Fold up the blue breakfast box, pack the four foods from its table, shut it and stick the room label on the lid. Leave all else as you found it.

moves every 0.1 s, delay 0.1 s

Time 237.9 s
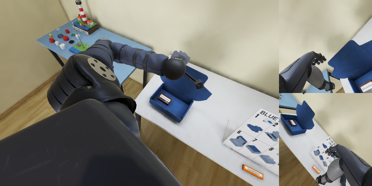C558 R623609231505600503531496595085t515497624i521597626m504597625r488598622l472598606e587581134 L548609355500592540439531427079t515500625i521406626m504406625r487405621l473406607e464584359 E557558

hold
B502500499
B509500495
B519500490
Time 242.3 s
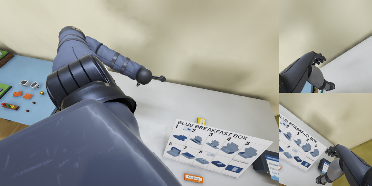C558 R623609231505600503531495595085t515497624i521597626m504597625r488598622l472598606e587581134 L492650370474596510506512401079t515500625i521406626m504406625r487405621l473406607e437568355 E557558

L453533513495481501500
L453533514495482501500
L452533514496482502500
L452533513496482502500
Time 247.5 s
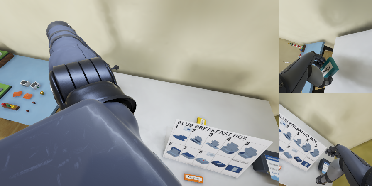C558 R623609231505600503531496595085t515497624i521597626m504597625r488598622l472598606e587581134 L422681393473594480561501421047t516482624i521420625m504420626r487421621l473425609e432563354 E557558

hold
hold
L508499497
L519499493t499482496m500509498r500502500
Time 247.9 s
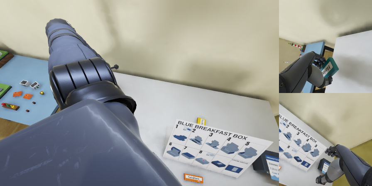C558 R623609231505600503531496595085t515497624i521597626m504597625r488598622l472598606e587581134 L425681392473594479561500421047t516482624i521420625m504420626r487421621l473425609e432563354 E557558

L535500488
L549500483
L556500480
L558500480
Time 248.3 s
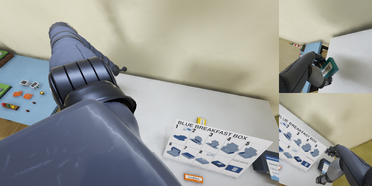C558 R623609231505600503531496595085t515497624i521597626m504597625r488598622l472598606e587581134 L443681385473594480561500421047t515482624i521421625m504420626r487422622l473425609e433568354 E557558

L559499480500502500500
L559496480500504500500
L558490482502509500500
L558484483503514499500
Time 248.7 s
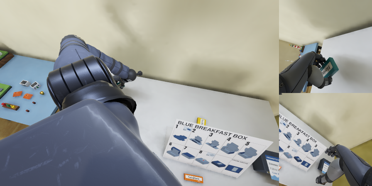C558 R623609231505600503531496595085t515497624i521597626m504597625r488598622l472598606e587581134 L469679376471594483555502416047t515482624i521421625m504420626r487422622l473425609e438579352 E557558

L557478484504519499500
L554474486506522500500e515510503
L552469487506524500500
L550465488506524500500
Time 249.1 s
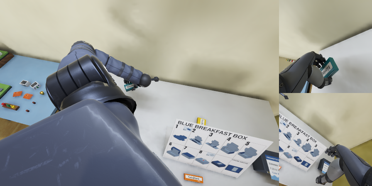C558 R623609231505600503531496595085t515497624i521597626m504597625r488598622l472598606e587581134 L496665370469595503521510403047t515482624i521421625m504420626r487422622l473425609e445584353 E557558

L547462488506523499500
L544460488505522499500
L541457488505521500500
L540455488505521500500
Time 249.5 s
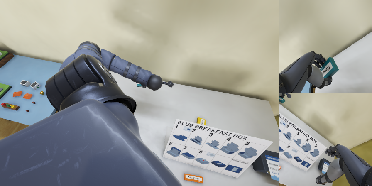C558 R623609231505600503531496595085t515497624i521597626m504597625r488598622l472598606e587581134 L514649366473594519491517402047t515482624i521421625m504420626r487422622l473425609e450585355 E557558

L540455488505520500500
L540455489505520500500e519497507
L540455489505520499500e520495508
L539455489505520499500
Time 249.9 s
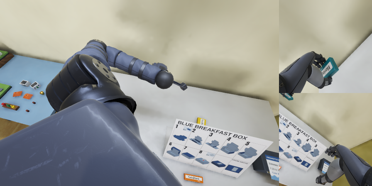C558 R623609231505600503531496595085t515497624i521597626m504597625r488598622l472598606e587581134 L532628361481592534462525411047t515482624i521421625m504420626r487422622l473425609e459584358 E557558

L537457489504519500500
L535459490504518500500
L526470493503514500500
L516481495502509499500
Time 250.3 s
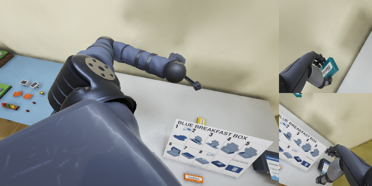C558 R623609231505600503531496595085t515497624i521597626m504597625r488598622l472598606e587581134 L547611357491590543440530426047t515482624i521421625m504420626r487422622l473425609e467582360 E557558

L507491498501504499500
L502497500
hold
hold
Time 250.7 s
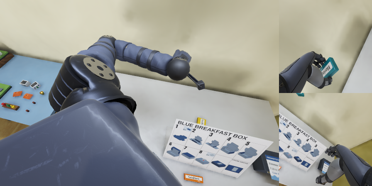C558 R623609231505600503531496595085t515497624i521597626m504597625r488598622l472598606e587581134 L549609357493590544438531428047t515482624i521421625m504420626r487422622l473425609e468582360 E557558

B500500500
B495500503
B486500507
L497499499 B476500508
B467500506
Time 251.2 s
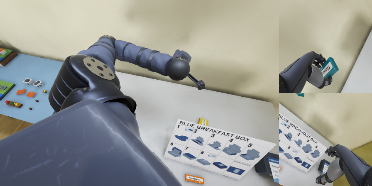C558 R622610231504600503531496595085t515497624i521597626m504597625r488598622l472598606e585581133 L548609357493590544438530428047t515482624i521421625m504420626r487422622l473425609e464582358 E557558

B458500509
B451501513
B445501517
B439501523
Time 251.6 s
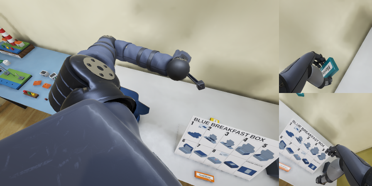C558 R623609231505600503531496595085t515497624i521597626m504597625r488598622l472598606e585581133 L549609357493590544438531428047t515482624i521421625m504420626r487422622l473425609e464582358 E557558

L498499500 B436500528
R497499500 B434500530
R498499500 B434500531
B435500532
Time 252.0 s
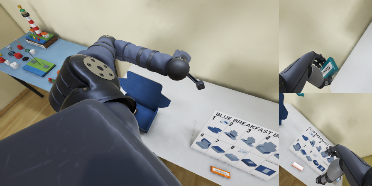C558 R623609231505600503531496595085t515497624i521597626m504597625r488598622l472598606e586581133 L549609357493590544438531428047t515482624i521421625m504420626r487422622l473425609e464582358 E557558

B437500532
B441500531
B448500529
B455500526
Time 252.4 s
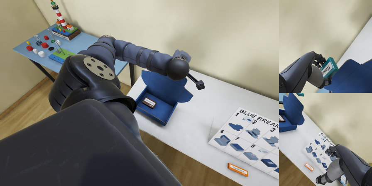C558 R623609231505600503531495595085t515497624i521597626m504597625r488598622l472598606e586581134 L549609357493590544438531428047t515482624i521421625m504420626r487422622l473425609e465582359 E557558

B462501521
B470501517
R503501499 L504501500 B480501514
R503501500 B490501509
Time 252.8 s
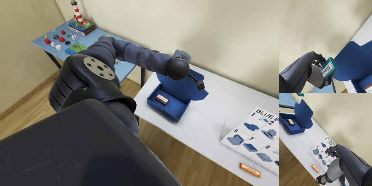C558 R623609231505600503531495595085t515497624i521597626m504597625r488598622l472598606e588581135 L549609357494589544438531428047t515482624i521421625m504420626r487422622l473425609e469582361 E557558

hold
L503501502
hold
Lt501482497m501510497r501502499
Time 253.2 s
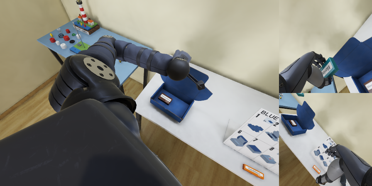C558 R623609231505600503531496595085t515497624i521597626m504597625r488598622l472598606e587581134 L549609357493590544438531428047t515482624i521421625m504420626r487422622l473425609e468582360 E557558

hold
hold
hold
hold
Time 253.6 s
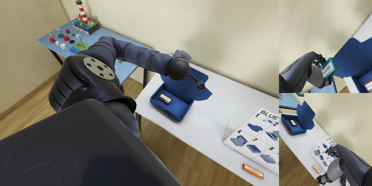C558 R623609231505600503531495595085t515497624i521597626m504597625r488598622l472598606e587581134 L549609357493590544438531428047t516483624i521421625m505421625r488423621l473425609e469582360 E557558

L501508501499500501500 B500500500
L500518501498500502500
L500532501497500503500
L501544502495500504500
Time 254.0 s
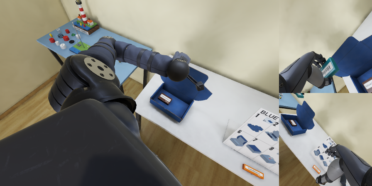C558 R623609231505600503531496595085t515497624i521597626m504597625r488598622l472598606e587581134 L549615357491590542437528427047t516483624i521421625m505421625r488423621l473425609e467585359 E557558

L502551503494500505500
L503554503494499505500e501514493
L503555502494499505500e504513493
L502555502494500505500e504514492
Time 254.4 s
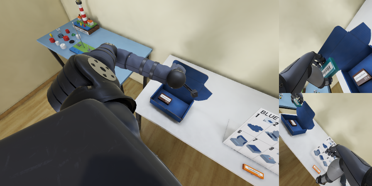C558 R623609231505600503531496595085t515497624i521597626m504597625r488598622l472598606e587581134 L550641358483593533436515425047t516483624i521421625m505421625r488423621l473425609e468591356 E557558

L502554502494500505500e505516491
L502553503494500504500e507516491
L502552503495500504500e508515490
L502549503496500503500e510515489
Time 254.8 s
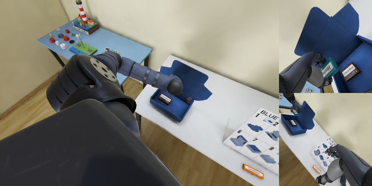C558 R623609231505600503531495595085t515497624i521597626m504597625r488598622l472598606e587581134 L551663359476594525435504424047t516483624i521421625m505421625r488423621l473425609e472598351 E557558

L503544503497500501500e510514489
L503541504e510514489
L503536504500500500500
L502531502
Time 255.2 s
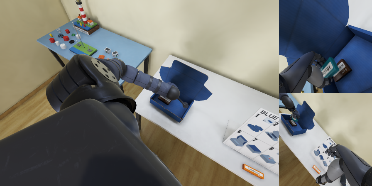C558 R623609231505600503531496595085t515497624i521597626m504597625r488598622l472598606e587581134 L552684361473594522436499424047t516483624i521421625m505421625r488423621l473425609e476604346 E557558

L501523501
L500516500
L500510500
L500506500
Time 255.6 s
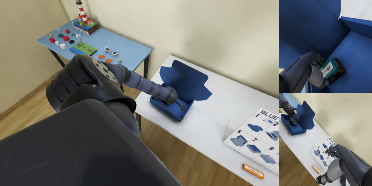C558 R623609231505600503531496595085t515497624i521597626m504597625r488598622l472598606e587581134 L552692361473594522436499424047t516483624i521421625m505421625r488423621l473425609e478608343 E557558

Lt501480496r500500501
L500501500t501485498i500507500m500506499
Lt500495500i500502500m500502500r500501500
Lt500501500i500499500m500499500r500500499l500499500
Lt500502500i500498500m500498500r500498499l500497500
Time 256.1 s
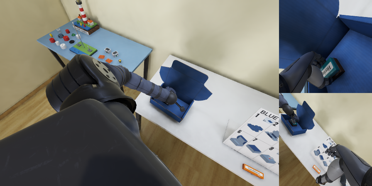C558 R623609231505600503531495595085t515497624i521597626m504597625r488598622l472598606e587581134 L552693361474594522435500424050t516485625i521420626m505420625r488423621l473425609e479608343 E557558

Li500498500m500498500
Lr500498500
Lt500504500i500496500m500496500r500495501l500495500
Lt500506500m500496500r500494501l500492500
Lr500495501
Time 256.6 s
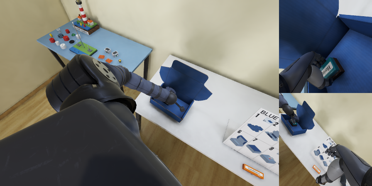C558 R623609231505600503531496595085t515497624i521597626m504597625r488598622l472598606e587581134 L552694361474594522435500424058t516489625i521416626m505416625r488417621l473418609e479608343 E557558

Lt499503500m499499500
L500499500l500498500
L500495500l500498500
L500488500l500498500
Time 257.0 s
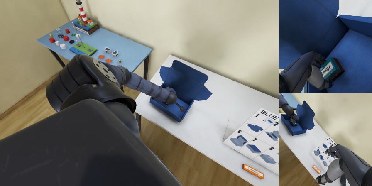C558 R623609231505600503531496595085t515497624i521597626m504597625r488598622l472598606e587581134 L552693361474594522435500424062t515492625i521415626m504415625r488415622l473413609e478608343 E557558

L499474499
L498461498i500499500m500499500r500499500l500499500e489484515
L496449496501500499500e487480518
L495442495502500499500t500502500i500497500m500497500r500497500l500499500e486479517
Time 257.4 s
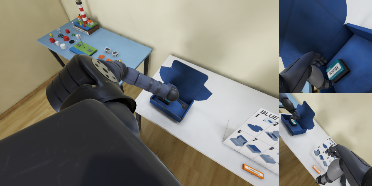C558 R623609231505600503531496595085t515497624i521597626m504597625r488598622l472598606e587581134 L551676360475594523435501424062t515492625i521415626m504415625r488414622l473411609e474601349 E557558

L496439495503500497500l500498500e487480514
L497438496505500496500t500504500i500496500m500496500r500496500l500497499e488481512
L497438496507500495500e491482511
L497438497507500495500t500504500i500497500m500496500r500496500l500496499e493482511
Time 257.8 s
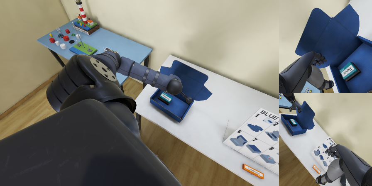C558 R623609231505600503531496595085t515497624i521597626m504597625r488598622l472598606e587581134 L550649358481594530435511424070t515496625i521411626m504410625r488410622l473410609e469593354 E557558

L497439497507500495500i500498500m500498500e496483510
L498439497507500494500t500504500i500497500m500497500r500497500l499496498e498483509
L498441497506500495500
L498445498506500495500i500497500m500498500r500498500l500498499
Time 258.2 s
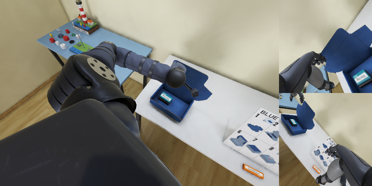C558 R623609231505600503531496595085t515497624i521597626m504597625r488598622l472598606e587581134 L549622357490591539437524426078t515500625i521407626m504407625r488406622l472405607e467586358 E557558

L498459498505500496500l500501501
L499475499503500498500
L500488500l500499500
hold
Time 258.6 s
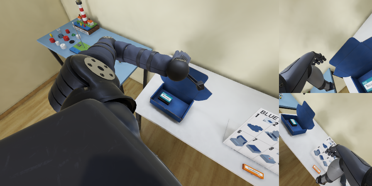C558 R623609231505600503531495595085t515497624i521597626m504597625r488598622l472598606e587581134 L549609357493590544438531428080t515501625i521405626m504406625r488405622l472405607e468583360 E557558

hold
hold
B502500498
B509500494
B518500486
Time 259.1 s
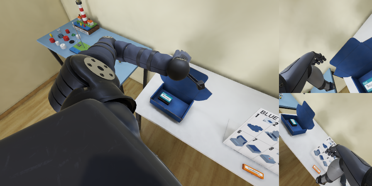C558 R623609231505600503531495595085t515497624i521597626m504597625r488598622l472598606e588581135 L549609357493590544438531428080t515501625i521405626m504406625r488405622l472404607e470583361 E557558

B528499478
L505502502 B537499471
B545499466
R503501500 L504501500 B552498461
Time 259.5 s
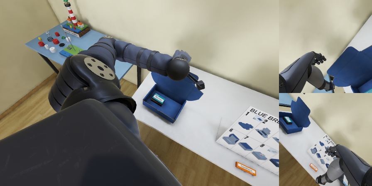C558 R623609231505600503531495595085t515497624i521597626m504597625r488598622l472598606e589581134 L549609357493590544438531428080t515501625i521405626m504406625r488405622l472404607e473583362 E557558

B557497456
R501501499 B561497455
R501501499 B565497454
B567497452
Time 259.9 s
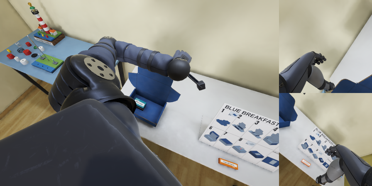C558 R623609231505600503531495595085t515497624i521597626m504597625r488598622l472598606e589581134 L550609356493590544438531428080t515501625i521405626m504406625r488405622l472404607e475583362 E557558

B568497451
B567497452
B564497453
B560497456
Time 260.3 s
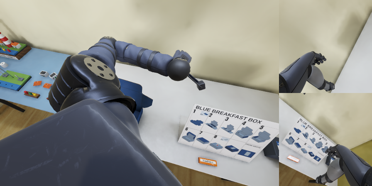C558 R623610231505600503531496595085t515497624i521597626m504597625r488598622l472598606e588581133 L549609356493590544438530428080t515501625i521405626m504406625r488405622l472404607e474583361 E557558

B555498461
B548498466
B541498470
L497499499 B533499476
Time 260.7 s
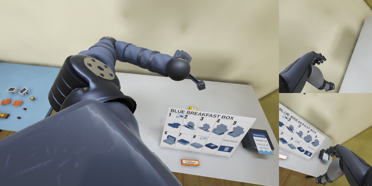C558 R623610231505600503531496595085t515497624i521597626m504597625r488598622l472598606e587581133 L549609356493590544438530428080t515501625i521405626m504406625r488405622l472404607e471583361 E557558

B524499484
R497499500 L496498499 B514499490
hold
R497498499
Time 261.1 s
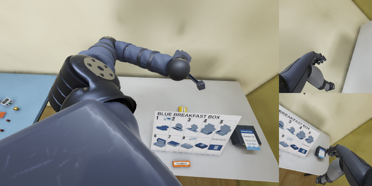C558 R622610231504600503531496595085t515497624i521597626m504597625r488598622l472598606e586581134 L549609357493590544438530428080t515501625i521405626m504406625r488405622l472404607e467583359 E557558

hold
hold
hold
hold
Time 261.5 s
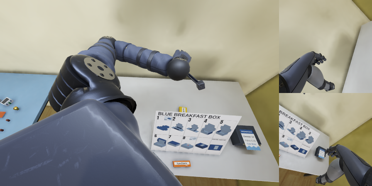C558 R623609231505600503531495595085t515497624i521597626m504597625r488598622l472598606e587581134 L549609357493590544438531428080t515501625i521405626m504406625r488405622l472404607e468583360 E557558

hold
hold
B500500500
E491500
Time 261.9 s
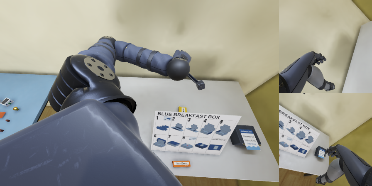C558 R623609231505600503531495595085t515497624i521597626m504597625r488598622l472598606e587581134 L549609357493590544438531428080t515501625i521405626m504406625r488405622l472404607e469583360 E557558

E468500
E436500
E403500
E378500
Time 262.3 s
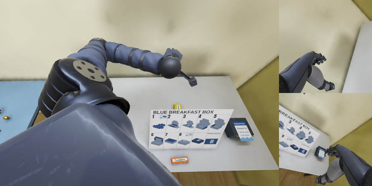C558 R622610252504600504515496599085t515497624i521597626m504597625r488598622l472598606e603581150 L528609363486590542451530418080t515501625i521405626m504406625r488405622l472404607e448583353 E548558

E366500
E367500
E381500
E408500
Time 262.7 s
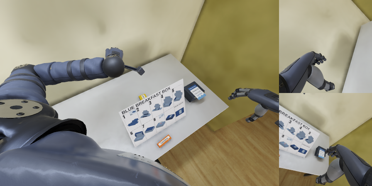C558 R593609314502600506459496591085t515497624i521597626m504597625r488598622l472598606e632581219 L454609357465590528503531405080t515501625i521405626m504406625r488405622l472404607e392583305 E515558

E444500
hold
hold
hold
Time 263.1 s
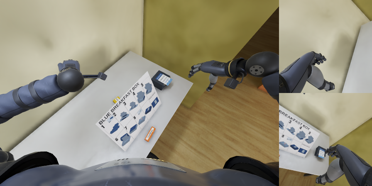C558 R570609335500600506437496578085t515497624i521597626m504597625r488598622l472598606e632581252 L425609342460590518527531409080t515501625i521405626m504406625r488405622l472404607e378583276 E500558

hold
hold
hold
L503506503499504499500
L507514506497509498500
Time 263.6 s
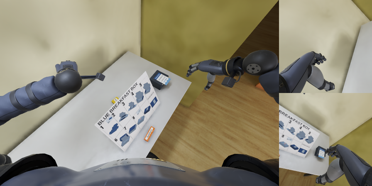C558 R570610335500600506437496577085t515497624i521597626m504597625r488598622l472598606e632581253 L425610342460590518525530408080t515501625i521405626m504406625r488405622l472404607e377583275 E500558

L513526511494516496500
L519536517492523494500
L521541519490527493500
L522543520490529493500
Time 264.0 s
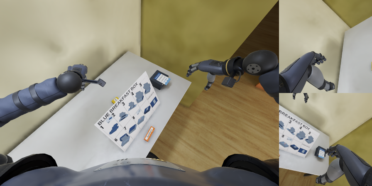C558 R570609335500600506437495577085t515497624i521597626m504597625r488598622l472598606e632581253 L433625348473595517496517401080t515501625i521405626m504406625r488405622l472404607e376583272 E500558

L523544521490529492500
L524544521490529492500
L523543522490529492500e511502519
L523544522491528492500e516503526
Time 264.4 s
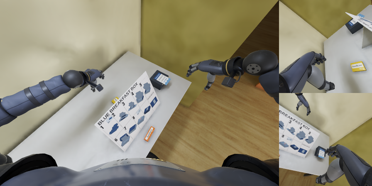C558 R570609335500600506437495577085t515497624i521597626m504597625r488598622l472598606e632581253 L444645357489599509455503411080t515501625i521405626m504406625r488405622l472404607e380585277 E500558

L522547520492525492500
L520551516493521494500
L514553509496514496500
L509551502499506498500
